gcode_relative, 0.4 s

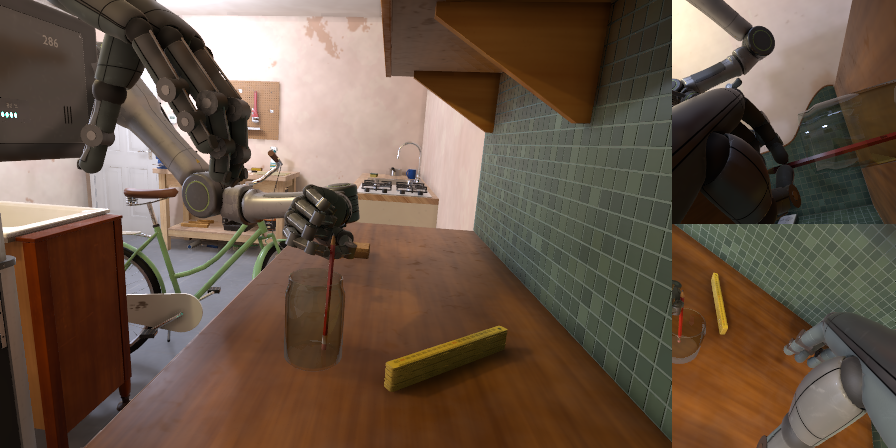R 609 -365 284, 0 0 -100, 100 0 0, 114, tips 18 -13 147, 25 124 148, 5 125 149, -15 125 145, -33 123 122. L 742 -163 153, 54 -82 -19, 79 57 -22, 0, tips 22 -43 128, 22 -65 130, 8 -53 76, -12 -50 68, -26 -49 62. Camera 811 -698 310, -12 97 -21, 99 13 5

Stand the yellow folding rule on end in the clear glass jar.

T2 G91 G1 X0.0 Y0.0 Z0.0 A0.0 B0.0 C0.0 S6.8
T2 M100 (thumb) -1.1 4.5 0.0
T2 M100 (index) -1.1 -7.3 -0.1
T2 M100 (middle) 0.1 1.0 8.5
T2 M100 (ring) 1.4 3.0 4.9
T2 M100 (little) 0.0 1.2 3.9
